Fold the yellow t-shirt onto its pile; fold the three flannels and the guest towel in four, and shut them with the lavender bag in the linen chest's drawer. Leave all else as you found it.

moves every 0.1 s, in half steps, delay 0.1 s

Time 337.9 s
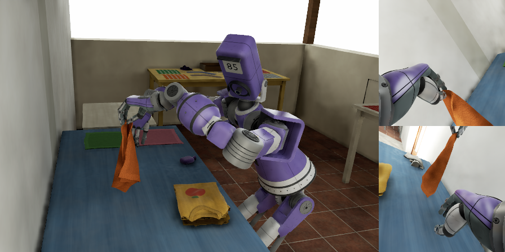C519 R450646611496600492450491414029t515525624i521569625m504569625r487569622e501618697 L447599545452587514584550477000t515456623i522442626m504444624r487448622e540596483

B500485500
B500491500
hold
hold
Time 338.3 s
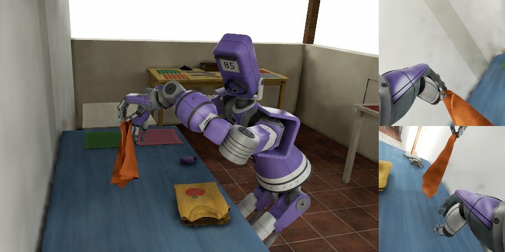C519 R448646615496600492450491414029t515525624i521569625m504569625r487569622e500618702 L445599549452587513584550477000t515456623i522442626m504444624r487448622e539596487

hold
hold
hold
hold
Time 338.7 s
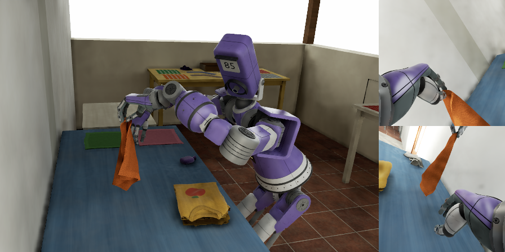C519 R449646615496600492450491414029t515525624i521569625m504569625r487569622e500618701 L446599549452587514584550477000t515456623i522442626m504444624r487448622e539596487

hold
hold
hold
hold
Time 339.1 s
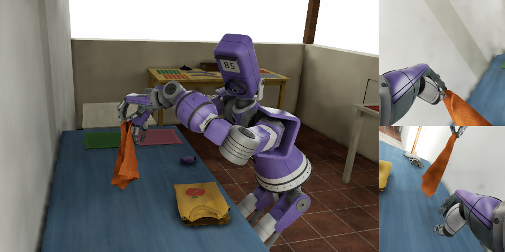C519 R449646615496600492450491414029t515525624i521569625m504569625r487569622e500618701 L446599549452587514584550477000t515456623i522442626m504444624r487448622e539596487

hold
hold
hold
hold
